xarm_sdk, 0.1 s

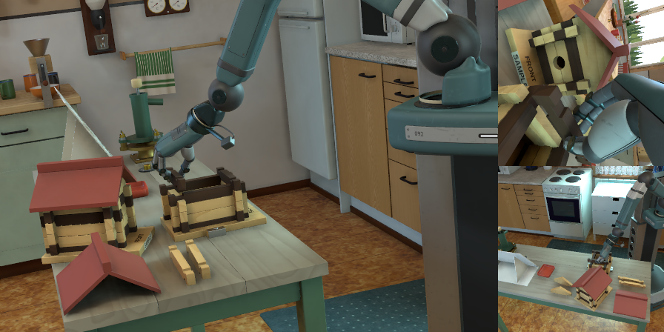R 212 -610 133, -32 -42 -85, 73 -68 5, 12, tips 14 33 124, 24 59 125, 6 60 126. Base. Camera 1420 547 550, -76 -60 -24, -59 80 -11
arm.set_servo_cartesian([211.9, -609.8, 132.9, 176.5, 31.5, 45.5])
arm.set_gripper_position(105)
arm.move_thumb(14.2, 32.6, 124.1)
arm.move_index(23.8, 58.9, 125.3)
arm.move_middle(5.9, 60.0, 125.6)
base.move(0.0, 0.0, 0.0)

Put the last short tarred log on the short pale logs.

arm.set_servo_cartesian([214.2, -610.7, 131.1, 176.7, 31.6, 45.9])
arm.set_gripper_position(0)
arm.move_thumb(15.1, 42.9, 121.3)
arm.move_index(22.8, 53.3, 123.5)
arm.move_middle(5.7, 54.3, 123.3)
